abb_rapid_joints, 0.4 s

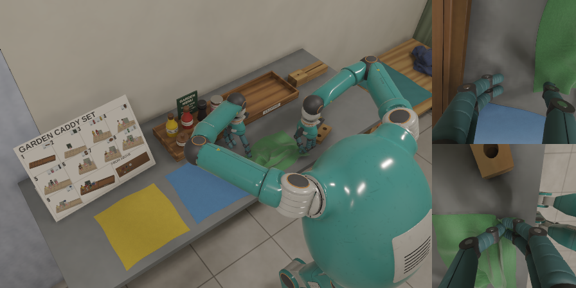R joints 98 59 -75 134 -96 85 95, 345 -107 847, 0 1 -100, -100 -4 0, 0, tips 0 -6 146, 12 5 146, -12 4 148. L joints 103 51 -79 95 -90 82 -100, 520 104 842, 0 -1 -100, -97 -24 0, 68, tips 0 77 145, 12 -8 146, -12 -8 146. Torso joints 413. Base. Camera -344 795 2074, 55 -38 -74, -57 -82 0
T_ROB_R: MoveAbsJ [98.2,58.7,-75.0,133.7,-95.5,85.0,94.8], vmax, fine, tool0;
T_ROB_R: g_MoveTo 0.0;
T_ROB_R: Set_thumb [0.0,-6.3,145.9];
T_ROB_R: Set_index [11.5,4.5,146.4];
T_ROB_R: Set_middle [-11.5,4.3,148.1];
T_ROB_L: MoveAbsJ [103.2,51.2,-78.7,94.9,-90.1,82.1,-99.9], vmax, fine, tool0;
T_ROB_L: g_MoveTo 68.4;
T_ROB_L: Set_thumb [0.0,77.4,144.7];
T_ROB_L: Set_index [11.5,-8.4,146.3];
T_ROB_L: Set_middle [-11.5,-7.9,146.5];
Set_torso [413.4];
Set_base [0.0,0.0,0.0];

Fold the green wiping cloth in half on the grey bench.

T_ROB_R: Set_thumb [0.0,25.6,124.0];
T_ROB_R: Set_index [11.5,-18.9,132.7];
T_ROB_R: Set_middle [-11.5,-24.2,131.4];
T_ROB_L: MoveAbsJ [102.8,51.0,-78.9,94.7,-90.5,81.7,-99.9], vmax, fine, tool0;
T_ROB_L: g_MoveTo 68.1;
T_ROB_L: Set_thumb [0.0,77.5,144.9];
T_ROB_L: Set_index [11.5,-7.9,146.3];
T_ROB_L: Set_middle [-11.5,-7.7,146.5];
Set_base [0.2,0.0,0.0];
